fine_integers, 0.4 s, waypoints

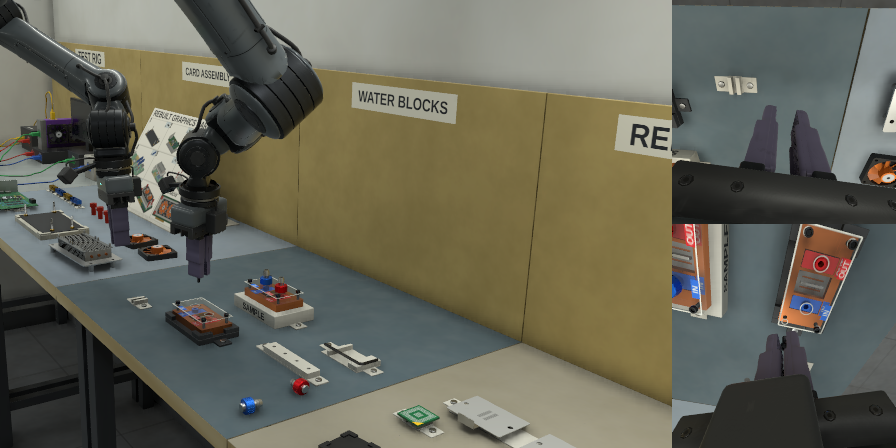R 308 54 94, 3 10 -99, -92 -39 -7, 7. L 250 261 106, 3 -8 -100, 17 98 -7, 18. Base. Camera -278 -1084 505, 59 76 -25, 79 -61 3
30840,5371,9365,-25367,16698,437,674,24976,26092,10647,2636,30885,-1202,1752,0,0,0

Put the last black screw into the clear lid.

31095,5638,7653,-28387,13398,82,0,25118,28468,10279,-20,31405,-127,1752,-4,13,0
